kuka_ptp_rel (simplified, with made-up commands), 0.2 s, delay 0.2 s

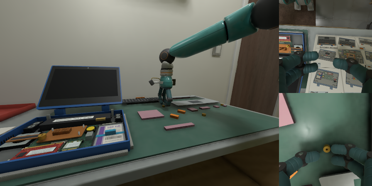R joints 113 64 -96 79 103 -74 47, 596 -264 16, 0 0 -100, 98 -18 0, 18, tips 0 -18 130, 12 17 130, -12 17 131. L joints 108 104 -52 119 119 -108 -42, 371 342 248, 0 1 -100, 1 100 1, 24, tips 0 22 129, 12 -20 131, -12 -20 130. Torso joints 400. Base. Camera 188 -24 163, 95 -25 -18, -25 -97 0

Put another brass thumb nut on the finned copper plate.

R: PTP_REL {A1 -0.48, A2 -0.13, A3 -0.01, A4 0.04, A5 -0.27, A6 0.46, A7 0.11}
L: GRIP(24.3)
